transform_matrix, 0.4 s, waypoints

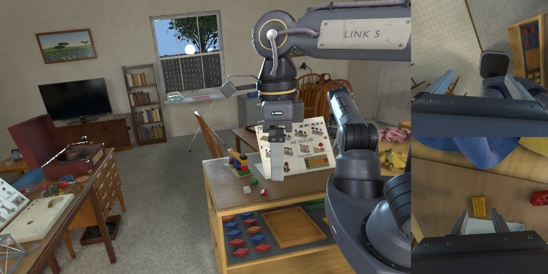R 26 -760 62, 20 17 -97, -64 77 0, 48. L 352 271 463, 0 0 -100, 0 -100 0, 110. Base. Camera 358 686 661, 29 -90 -33, -96 -27 -11
right matrix: -0.744 -0.638 0.197 0.026 -0.616 0.770 0.169 -0.760 -0.259 0.004 -0.966 0.062; gripper: 0.048
left matrix: 1.000 0.000 -0.001 0.352 0.000 -1.000 0.000 0.271 -0.001 0.000 -1.000 0.463; gripper: 0.110
base: 0.000 0.000 0.000

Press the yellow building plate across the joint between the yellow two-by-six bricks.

right matrix: -0.745 -0.637 0.198 0.032 -0.616 0.771 0.165 -0.757 -0.258 0.001 -0.966 0.057
left matrix: 1.000 0.000 -0.002 0.352 0.000 -1.000 -0.001 0.271 -0.002 0.001 -1.000 0.463
